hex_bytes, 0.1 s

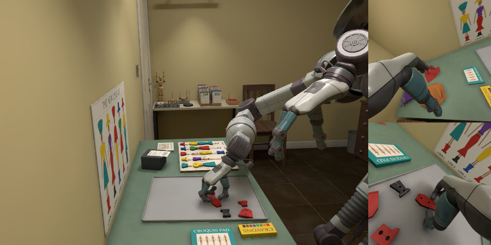R 114 641 1061, -3 100 0, -95 -3 -31, 19, tips 24 30 133, 25 85 135, 9 55 93. L 277 242 640, -2 100 -1, 93 3 36, 119, tips 22 14 152, 30 -130 154, 6 -130 154. Base. Camera 645, -1 26 96, 100 2 0

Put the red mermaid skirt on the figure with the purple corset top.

8007FF81D800800800DDE80081C7F38007E27F28008027E9800800800800800800000800800800800800800800800800800800800
